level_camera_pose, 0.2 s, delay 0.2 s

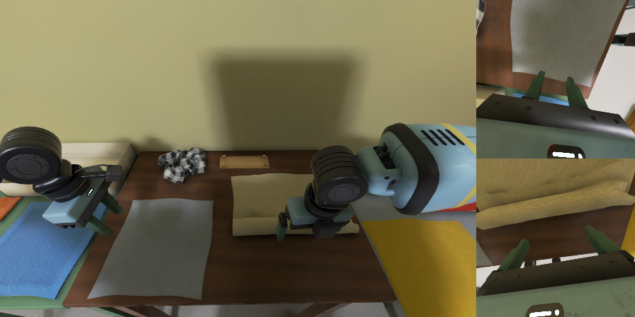R 157 440 199, 1 100 0, 100 -1 8, 109. L -290 413 217, 14 99 0, -1 0 -100, 42. Base. Head 0 45. Camera 1336, 0 70 71, 100 0 0
R539610300501600500600499508109 L428603304514599500499500400042 B500500500 E500500

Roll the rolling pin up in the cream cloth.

R538611298501600500600499500109 L421603303514599499499500400042
